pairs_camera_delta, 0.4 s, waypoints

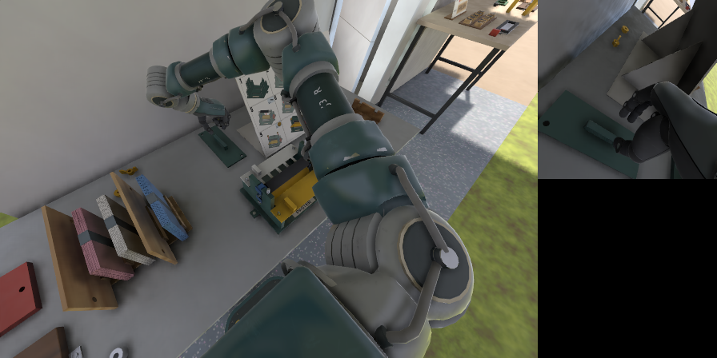R -182 -178 661, 1 55 84, 76 -55 35, 30, tips 15 24 125, 24 69 125, 6 69 125, -10 40 66, -22 39 60. Base. Head -39 57. Camera 547, 0 -55 -84

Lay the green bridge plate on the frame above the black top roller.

position x=-1 y=+31 z=+56 rotation rx=-0.5 ry=+0.1 rz=+0.9 grip=+1 thumb thumb_x=+0 thumb_y=+0 thumb_z=+0 index index_x=+0 index_y=+0 index_z=+0 middle middle_x=+0 middle_y=+0 middle_z=+0 ring ring_x=+0 ring_y=+0 ring_z=+0 little little_x=+0 little_y=+0 little_z=+0 | base forward=+0 left=+0 turn_left=+0.0
